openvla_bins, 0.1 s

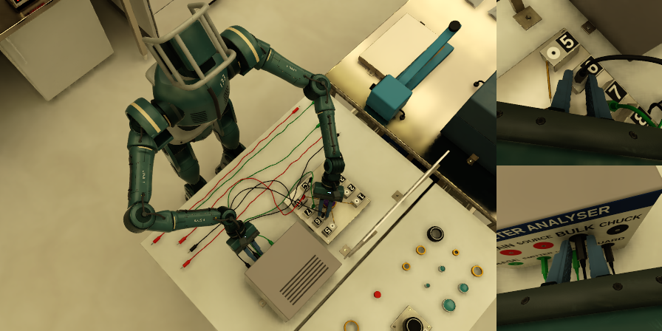R 32 328 1662, 53 74 42, -72 66 -24, 21. L 293 185 1770, -11 89 45, -98 -16 7, 19. Base. Camera 1783, -1 -37 -93

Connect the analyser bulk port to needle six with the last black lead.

127 128 128 128 128 128 52 128 127 127 128 128 128 63 128 128 128
